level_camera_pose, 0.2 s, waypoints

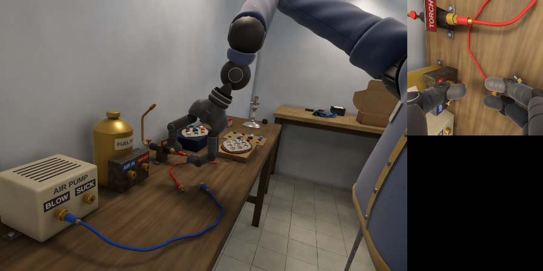R -34 250 646, -45 89 4, 86 44 -27, 28, tips 0 -26 159, 15 25 160, -15 25 160. Base. Camera 1136, 3 28 96, 100 -9 0
R491562411455589504586544473028t500500500i500500500m500500500 B500500500

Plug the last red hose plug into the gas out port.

R491564407468595502595532495028
